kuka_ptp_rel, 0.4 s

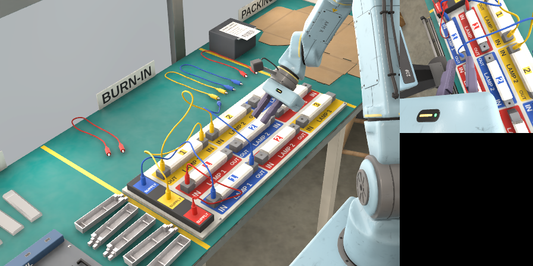R joints 47 36 13 117 26 71 14, 452 -130 947, 18 75 -63, 97 -23 0, 21. Torso joints 517. Base. Camera -180 797 1750, 53 -59 -61, -77 -64 -4

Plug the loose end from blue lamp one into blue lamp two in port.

PTP_REL {A1 -6.73, A2 -1.05, A3 -1.91, A4 -12.66, A5 -16.45, A6 6.64, A7 6.96}
